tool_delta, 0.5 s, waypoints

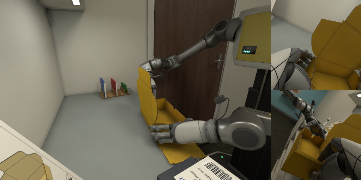R 82 304 656, 0 95 -31, 0 -31 -95, 0, tips 17 41 133, 18 61 133, 7 48 72, -11 44 65. L 125 299 453, -20 42 89, 96 -11 27, 104, tips 7 26 126, 27 -126 126, 6 -126 128, -11 -120 127. Base. Camera 343, -1 32 95, 100 2 0

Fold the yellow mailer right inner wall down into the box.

R500498499479500500500t503529486i504474487m500500496r500502496 L501500501500500500500t500502499i499500500m500500500r500499500 B500500500
